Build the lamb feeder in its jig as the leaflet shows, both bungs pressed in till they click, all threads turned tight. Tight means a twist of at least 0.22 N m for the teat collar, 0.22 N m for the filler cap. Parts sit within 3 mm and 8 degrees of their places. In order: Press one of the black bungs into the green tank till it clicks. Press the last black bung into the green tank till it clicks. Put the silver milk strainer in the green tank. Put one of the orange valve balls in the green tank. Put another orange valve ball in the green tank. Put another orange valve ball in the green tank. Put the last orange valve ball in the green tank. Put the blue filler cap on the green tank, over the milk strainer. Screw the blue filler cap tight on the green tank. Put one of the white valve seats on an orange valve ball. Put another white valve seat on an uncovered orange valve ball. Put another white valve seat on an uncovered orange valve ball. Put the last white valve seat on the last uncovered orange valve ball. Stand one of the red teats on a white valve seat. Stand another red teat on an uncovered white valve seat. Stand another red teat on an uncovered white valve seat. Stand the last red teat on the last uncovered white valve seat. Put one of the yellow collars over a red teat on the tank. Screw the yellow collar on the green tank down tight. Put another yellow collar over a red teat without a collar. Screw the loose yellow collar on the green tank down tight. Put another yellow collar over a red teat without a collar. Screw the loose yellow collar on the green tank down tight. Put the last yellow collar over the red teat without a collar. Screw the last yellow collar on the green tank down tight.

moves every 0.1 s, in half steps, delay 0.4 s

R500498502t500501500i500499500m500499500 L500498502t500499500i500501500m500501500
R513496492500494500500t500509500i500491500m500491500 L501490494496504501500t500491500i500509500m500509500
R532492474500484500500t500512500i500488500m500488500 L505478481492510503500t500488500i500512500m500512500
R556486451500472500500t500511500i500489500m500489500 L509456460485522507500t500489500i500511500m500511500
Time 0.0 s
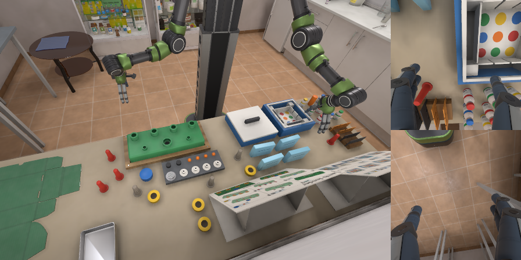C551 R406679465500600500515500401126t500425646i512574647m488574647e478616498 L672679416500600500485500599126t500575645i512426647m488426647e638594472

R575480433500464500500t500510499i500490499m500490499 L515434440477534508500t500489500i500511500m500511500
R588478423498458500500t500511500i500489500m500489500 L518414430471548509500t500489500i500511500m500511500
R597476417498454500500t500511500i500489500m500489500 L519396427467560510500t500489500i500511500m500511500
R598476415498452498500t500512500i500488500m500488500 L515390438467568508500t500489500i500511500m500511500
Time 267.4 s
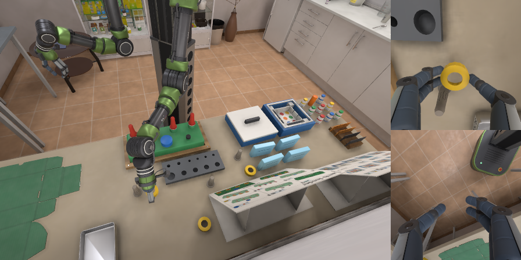C551 R325650465500600500599500485037t500472646i512527647m488526647e402631512 L462686323500600499523499403044t500530645i512469646m488469647e486624423

L460396593502494500500
L457402597502494500500
L454410604502492500500
L449424611502492500500
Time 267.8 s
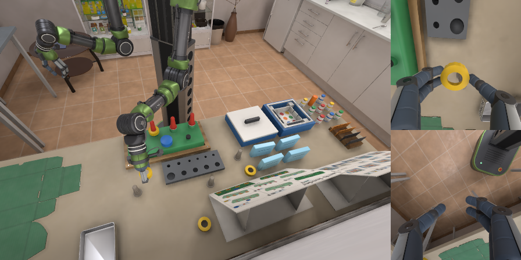C551 R324650465500600500599500485037t500472646i512527647m488526647e402631512 L456669337500600499527499404044t500530645i512469646m488469647e486627432

L449440619502492500500
L445456624502494500500
L444470628502494500500
L445482624502494500500
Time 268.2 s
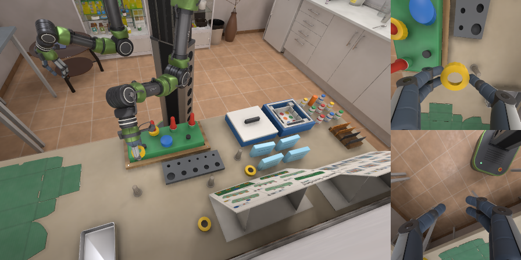C551 R324650465500600500599500485037t500472646i512527647m488526647e402631512 L448654353500600499530499405044t500530645i512469646m488469647e486629439

L450494615502494500500
L458506595502494502500
L469518573
L480526544
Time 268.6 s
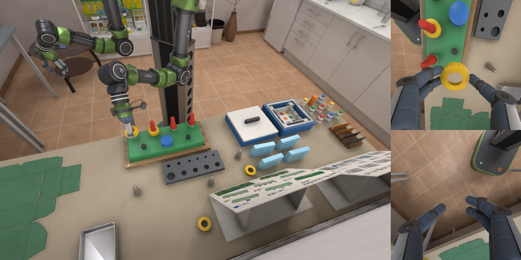C551 R324650465500600500599500485037t500472646i512527647m488526647e402631512 L439647373500600499534499406044t500530645i512469646m488469647e487630446

L492528524
L498522509
L500516502
hold
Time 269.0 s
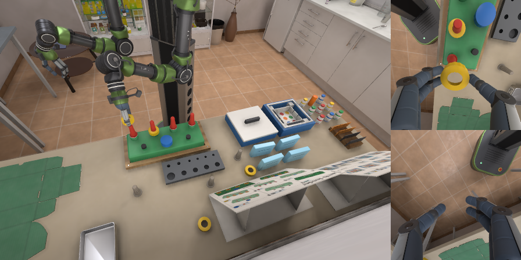C551 R324650465500600500599500485037t500472646i512527647m488526647e402631512 L433650387500600499536499407044t500530645i512469646m488469647e489630450

L502504502
hold
hold
hold
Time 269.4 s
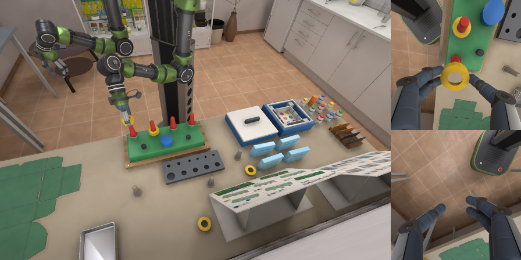C551 R324650465500600500599500485037t500472646i512527647m488526647e402631512 L433653388500600500536500407044t500530645i512469646m488469647e490630451

L502524502
L502548502
L502572502
L502578502
L502576502
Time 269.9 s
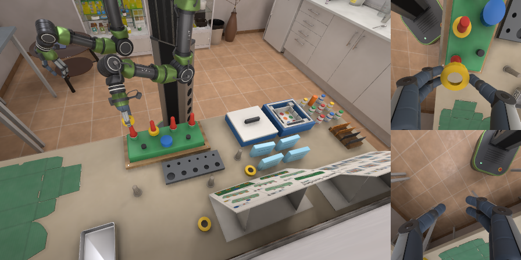C551 R324650465500600500599500485037t500472646i512527647m488526647e402631512 L433653388500600500536500407044t500530645i512469646m488469647e491630451

L502568502
L502558502
L502548502
L502536502
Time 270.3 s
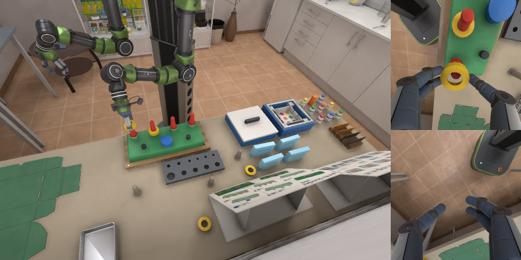C551 R324650465500600500599500485037t500472646i512527647m488526647e402631512 L433664388500600500536500407044t500530645i512469646m488469647e494631454

L502526502
L502516502
hold
hold
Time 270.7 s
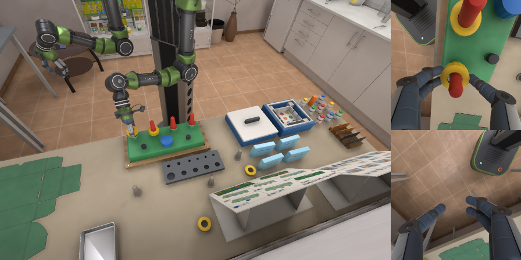C551 R324650465500600500599500485037t500472646i512527647m488526647e402631512 L433674388500600500536500407044t500530645i512469646m488469647e495631455

hold
hold
L500498502500534500500t500484497i500514497m500514497
L500498502500570500500m500515496
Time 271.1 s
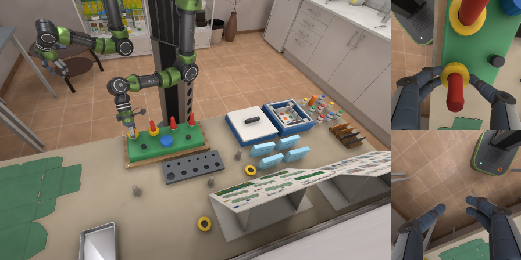C551 R324650465500600500599500485037t500472646i512527647m488526647e402631512 L433677388500600500536500407044t500531645i512470646m488469647e496631455

L500498502498600500500
L500498502498610500500m500514496
L500498502498612500500t500484496i500512497m500513497
L500498502498608500500t500488498i500509498m500509498
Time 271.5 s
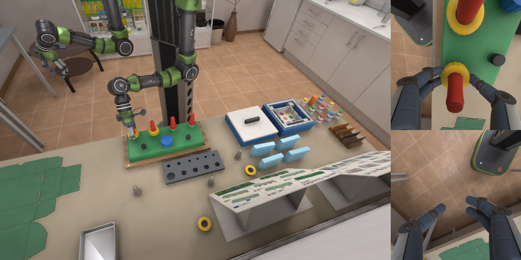C551 R324650465500600500599500485037t500472646i512527647m488526647e402631512 L433677388500600501522501402044t500531645i512470646m488470647e497631456

L500498500498580502500t500496499i500503499m500503499
L500498500498548502500t500501500i500499500m500499500
Lt500502500i500498500m500498500
L502498502500500502500t500503500i500497500m500497500
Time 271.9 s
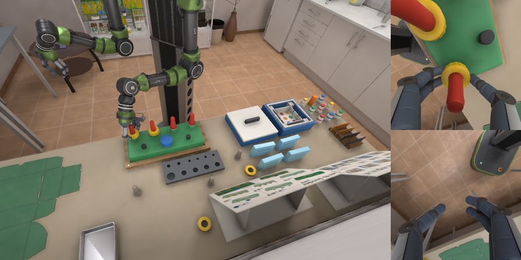C551 R324650465500600500599500485037t500472646i512527647m488526647e402631512 L433677388501600500461501408044t500532645i512471646m488470646e503630461

L502500502500458500500t500503500m500497500
L504500501502414500500i500498500
L502500502500380500500t500501500i500498500
L502498500498364500500
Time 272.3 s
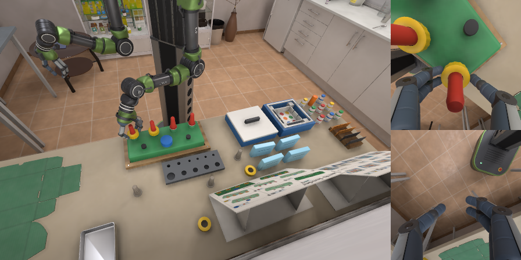C551 R324650465500600500599500485037t500472646i512527647m488526647e402631512 L432677388500600500443500418049t500534645i512468646m488468646e504630463

L500498500498360498500
L500496498498360498500m500499500
L502496500498360498500
L502498500500368498500t500496500i500504500m500504500
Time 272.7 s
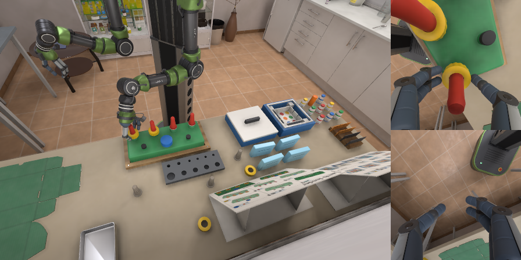C551 R324650465500600500599500485037t500472646i512527647m488526647e402631512 L433677388500600501495501400053t500536645i512466646m488466646e501630459

L502498502500406498500t500495500i500505500
Lt500495500m500505500
Lt500499500i500501500m500501500
L502498502502504500500t500493498i500505499m500505499
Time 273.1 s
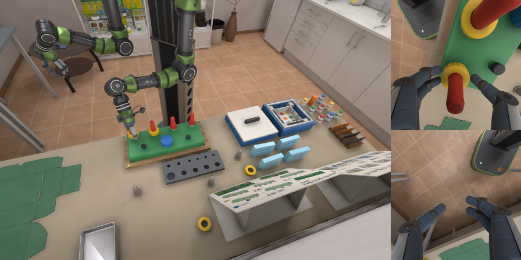C551 R324650465500600500599500485037t500472646i512527647m488526647e402631512 L433677388499600500567500426052t500535645i512466646m488466646e491630452

L502498502502544500500t500486496i500510498m500510498
L502500502500586500500t500483495i500513497m500513497
L500498502500618500500i500513497m500513497
L500498502500630500500t500483496i500514497m500514497
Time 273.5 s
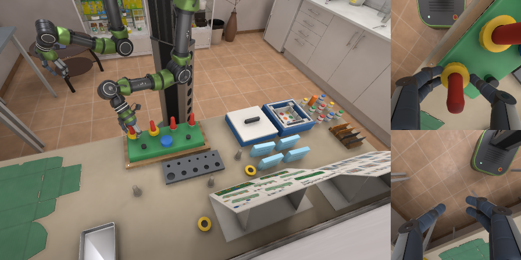C551 R324650465500600500599500485037t500472646i512527647m488526647e402631512 L433677388500600500581499442047t500532645i512468647m488468647e488630449

L500498502498636500500
L500498502498636502500
L501498504498636502500
L500498502498630502500t500487497i500510498m500510498
